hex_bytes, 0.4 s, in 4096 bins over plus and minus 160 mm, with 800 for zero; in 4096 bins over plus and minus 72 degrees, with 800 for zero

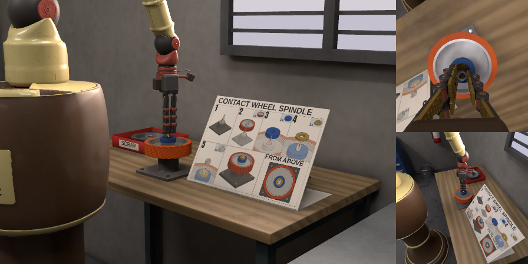R -101 351 1756, 0 100 0, -35 0 94, 18. Base. Camera 512, 0 21 98, 100 0 0

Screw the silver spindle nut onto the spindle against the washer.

7F47FE842800800800EF1800800800
